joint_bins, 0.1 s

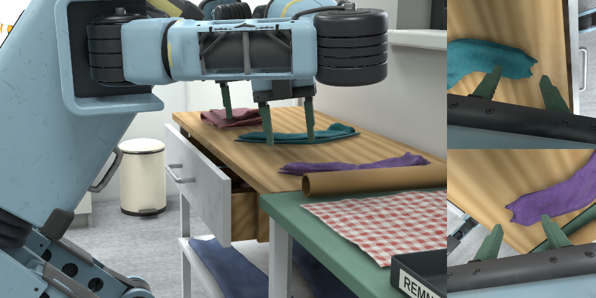R joints 127 39 -85 133 89 -98 31, 396 -141 848, 12 -6 -99, 88 -45 14, 65. L joints 126 46 -84 134 89 -90 -29, 399 150 848, 12 -6 -99, -88 46 -14, 65. Torso joints 284. Base. Camera -18 -1200 1085, 25 94 -22, 97 -26 0

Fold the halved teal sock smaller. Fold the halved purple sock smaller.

125 128 126 128 124 129 128 150 125 129 126 129 124 129 130 150 128 128 128 128
